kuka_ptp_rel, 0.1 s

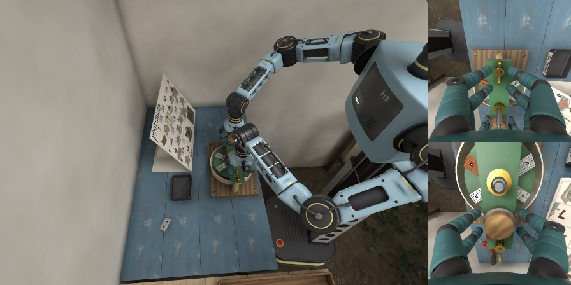R joints 69 29 -94 80 74 -74 47, 501 -126 133, 0 0 -100, 99 13 0, 61, tips 19 -39 131, 19 39 131, -19 39 131, -19 -39 131. L joints 48 18 -61 85 49 -98 -119, 477 61 169, -1 0 -100, 99 13 -1, 24, tips 18 20 131, 19 -20 131, -19 -20 131, -19 20 131. Torso joints 877. Base. Camera 561 535 959, 2 -61 -79, -100 -6 2

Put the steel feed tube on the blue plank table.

R: PTP_REL {A1 -0.05, A2 -0.06, A3 -0.02, A4 -0.08, A5 -0.02, A6 0.04, A7 -0.01}
R: GRIP(53.1)
R: SET_thumb({thumb_x 0.0, thumb_y 6.1, thumb_z 0.0})
R: SET_index({index_x 0.0, index_y -6.3, index_z 0.0})
R: SET_middle({middle_x 0.0, middle_y -6.1, middle_z 0.1})
R: SET_ring({ring_x 0.0, ring_y 6.3, ring_z 0.0})
